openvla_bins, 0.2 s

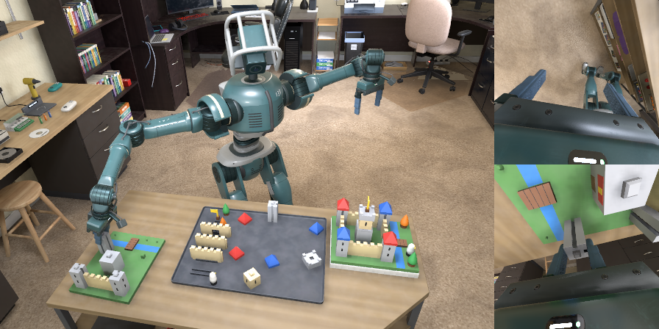R -512 255 1292, -24 76 61, -25 56 -79, 35. L 497 -237 1510, 6 82 57, -83 35 -42, 110. Base. Camera 1006, -5 -82 -57

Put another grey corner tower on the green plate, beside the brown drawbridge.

129 131 130 128 128 128 55 128 128 128 128 128 128 255 128 128 128
